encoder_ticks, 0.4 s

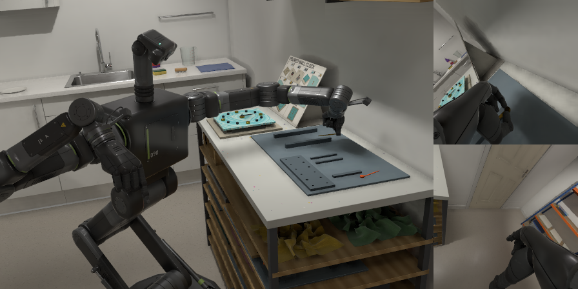R joints 129 91 -82 135 93 -92 44, 340 -338 186, 0 1 -100, 100 0 0, 65, tips 15 -9 124, 15 99 126, 7 44 74, -10 40 66, -21 39 60. L joints 96 64 -85 66 52 -115 118, 453 629 44, -4 6 -100, 58 -81 -7, 2, tips 18 -34 106, 18 -58 108, 6 -44 67, -10 -42 59, -22 -41 54. Torso joints 207. Base. Camera 1093 -901 645, -60 72 -36, 78 62 -7
3520,3079,1118,3582,3102,999,2554,65,15,-9,124,15,99,126,7,44,74,-10,40,66,-21,39,60,3136,2782,1081,2796,2642,735,3385,2,18,-34,106,18,-58,108,6,-44,67,-10,-42,59,-22,-41,54,207,0,0,2048

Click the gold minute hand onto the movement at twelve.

3521,3078,1118,3582,3103,998,2554,65,15,-9,124,15,103,125,7,44,74,-10,40,65,-21,39,60,3201,2878,1050,2996,2636,755,3289,0,18,-36,105,19,-55,107,6,-44,67,-10,-42,59,-21,-41,54,207,0,0,2048
